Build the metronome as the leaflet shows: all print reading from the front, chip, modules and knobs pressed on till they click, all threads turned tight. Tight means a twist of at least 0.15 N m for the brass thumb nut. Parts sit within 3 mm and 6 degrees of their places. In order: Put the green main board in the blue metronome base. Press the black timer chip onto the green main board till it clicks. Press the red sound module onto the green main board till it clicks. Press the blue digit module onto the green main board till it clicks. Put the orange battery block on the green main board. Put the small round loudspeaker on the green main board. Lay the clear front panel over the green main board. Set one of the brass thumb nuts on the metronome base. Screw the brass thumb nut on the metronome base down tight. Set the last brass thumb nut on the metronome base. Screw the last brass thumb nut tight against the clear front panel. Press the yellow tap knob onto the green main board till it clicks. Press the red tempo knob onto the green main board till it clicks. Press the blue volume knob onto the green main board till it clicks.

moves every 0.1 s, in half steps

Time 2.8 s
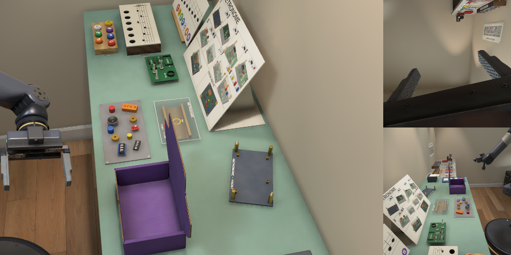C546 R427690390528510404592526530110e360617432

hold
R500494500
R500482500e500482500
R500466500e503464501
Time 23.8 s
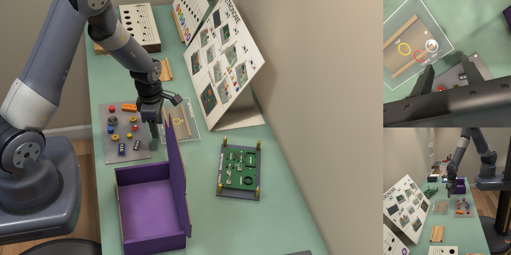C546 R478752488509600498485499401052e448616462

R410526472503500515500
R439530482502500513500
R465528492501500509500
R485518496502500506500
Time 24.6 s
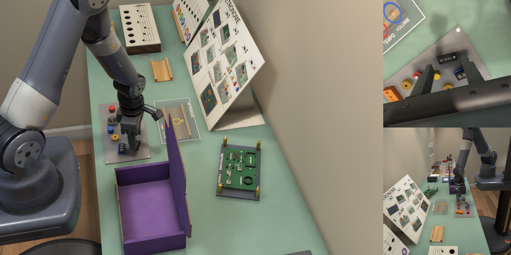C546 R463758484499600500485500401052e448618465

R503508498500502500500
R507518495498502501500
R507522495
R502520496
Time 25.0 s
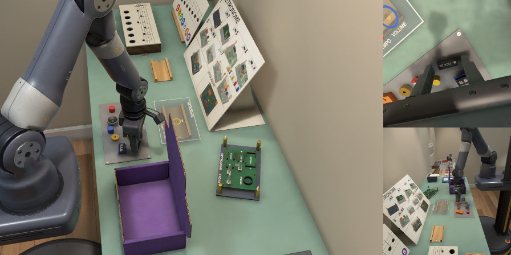C546 R464762484499600499484499401052e450621466

R499512498
hold
hold
R499498498502500499460
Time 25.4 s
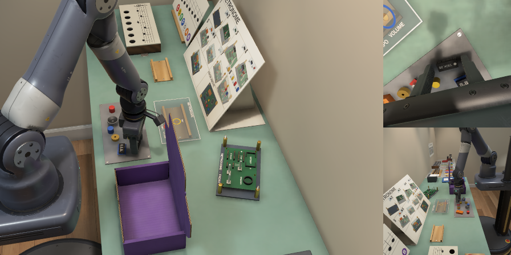C546 R464763484499600499484499401052e451622467

R499498498500500500460
R501498497500500500460
R502498499500500500461
hold
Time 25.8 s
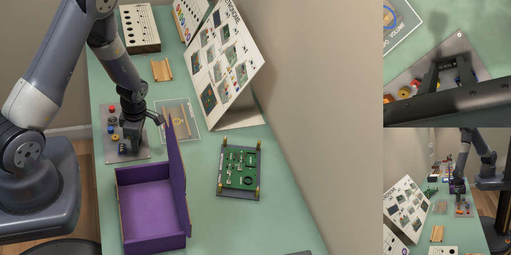C546 R465763484499600499484499401036e451622467

R499500498
hold
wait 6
R503488498500488500500
R507478500500474500500
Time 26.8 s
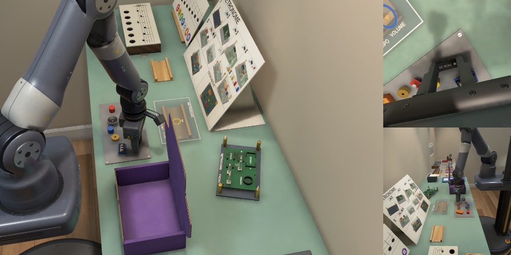C546 R465762484499600499488499401036e451622467

R518470505502454499500
R532468512502438496500
R547468519502428496500
R557470526504426495500
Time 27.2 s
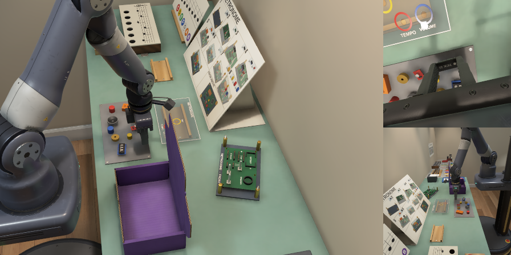C546 R471756487500600500530500405036e450618463

R566472532503424493500
R574476534503424491500
R582480534502424489500
R588480529500424490500
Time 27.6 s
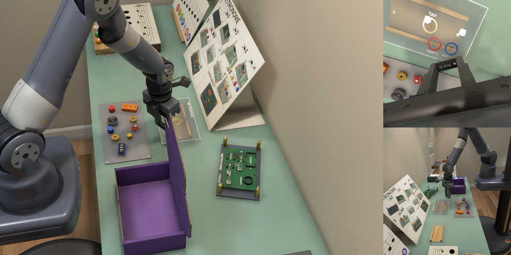C546 R487751495504600505577500436036e453619461

R592482521498424489500
R594486510498426489500
R594490496495424489500
R596490480493424490500
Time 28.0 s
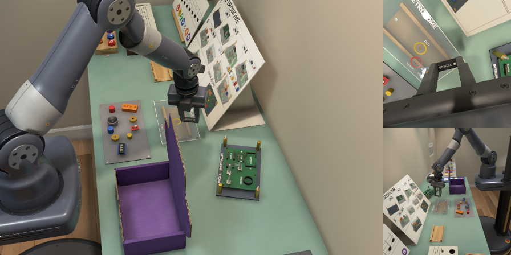C546 R508748498507600506599493487036e461624459

R593494462493424493500
R591496449491424494500
R582500439489426495500
R574502432489424498500
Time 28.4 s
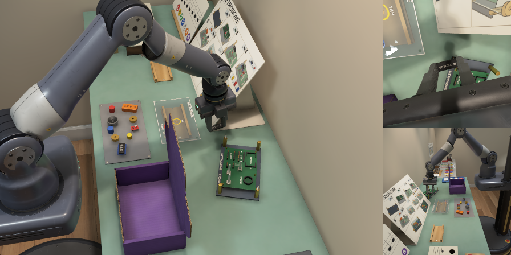C546 R527748488507600505590491543036e470630454

R567504432490424500500
R558506436491424501500
R546508447491424501500
R536510458494426502500
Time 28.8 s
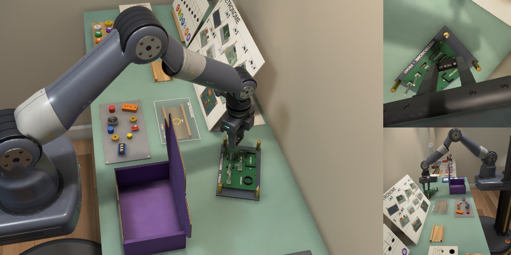C546 R541750475504600503553496585036e478636447

R525510473494432502500
R516514484495444503500
R505524494498468501500
R501532497
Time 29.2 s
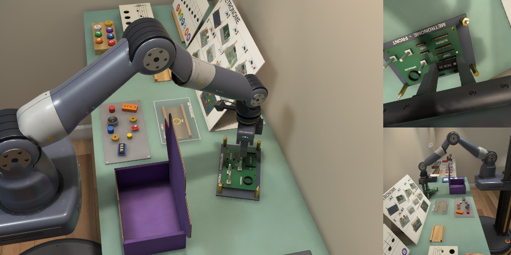C546 R545754472501600501516499599036e482642446

R499522498
R497506499500500500500
hold
R499498498
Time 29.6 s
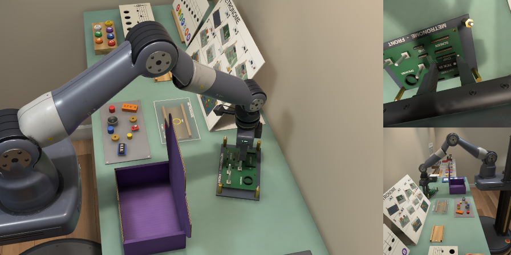C546 R545757472501600501515499599036e483643446

R499500498
R496504501499498503500
R494508502498498504500
R496512501
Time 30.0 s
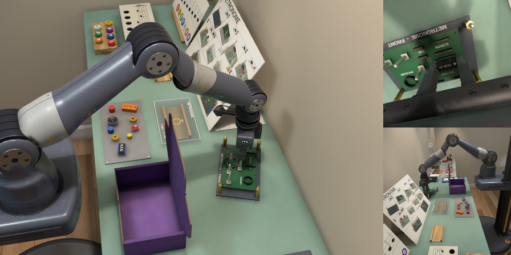C546 R544758472499600500514500599036e484645447

R497512499
R497508499
hold
hold
R499508498
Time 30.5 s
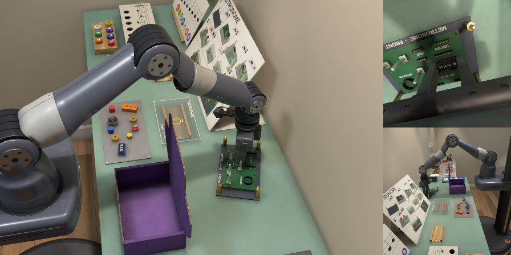C546 R544760472499600500514500599036e484646447

R499516498
R499524498
R499532498
hold
